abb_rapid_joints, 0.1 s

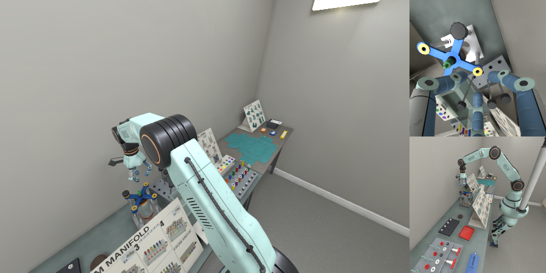R joints 0 37 72 0 65 55, 599 2 267, 0 0 -100, 58 -82 0, 39, tips 0 -28 146, 24 14 146, -24 14 147. Torso joints 309. Base. Camera 29 143 804, 57 -63 -53, -74 -67 0
MoveAbsJ [-0.2,37.3,72.2,0.1,65.2,54.8], vmax, fine, tool0;
g_MoveTo 39.1;
Set_thumb [0.0,-27.7,146.1];
Set_index [23.5,14.0,146.2];
Set_middle [-23.7,14.1,147.0];
Set_torso [309.3];
Set_base [0.0,0.0,0.0];

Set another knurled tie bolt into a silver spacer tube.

MoveAbsJ [1.8,37.1,72.6,0.3,65.1,26.7], vmax, fine, tool0;
g_MoveTo 39.4;
Set_thumb [0.0,-27.8,146.0];
Set_index [24.4,14.2,146.0];
Set_middle [-23.6,14.1,147.0];
Set_base [0.0,0.1,0.0];
